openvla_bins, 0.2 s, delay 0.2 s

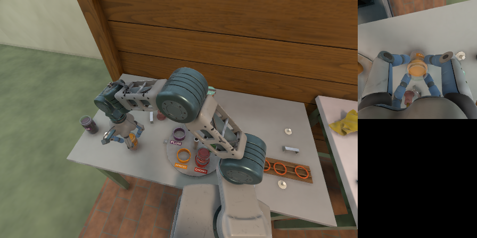R -228 86 745, 0 57 82, -37 -76 53, 54, tips 0 -37 157, 36 0 158, 0 36 157, -37 0 157. Base. Camera 755, 0 -57 -82

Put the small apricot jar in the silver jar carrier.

134 125 121 128 127 127 58 128 129 127 120 128 126 128 119 126 134 128 126 128 128 128
